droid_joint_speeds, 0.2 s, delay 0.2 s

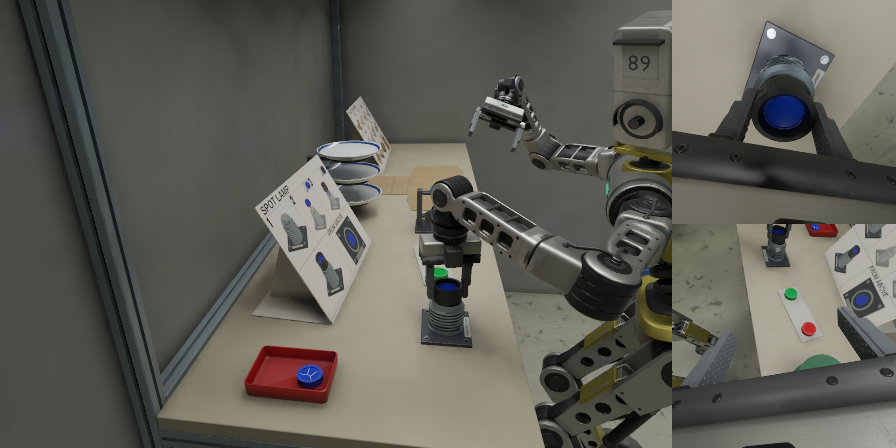R joints 78 40 -31 103 115 -88 138, 400 -89 291, 3 84 -54, 92 19 35, 110. L joints 96 80 -80 106 -84 105 -35, 376 405 91, 0 0 -100, -88 -47 0, 58. Torso joints 338. Base. Camera 163 1233 602, 45 -80 -39, -88 -47 -5

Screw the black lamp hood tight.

[-0.02, 0.01, 0.00, 0.02, 0.00, 0.01, 0.00, 0.00, 0.15, 0.01, -0.19, 0.04, -0.01, -0.04, -1.90, 0.56, 0.008, 0.000, 0.000, 0.00]
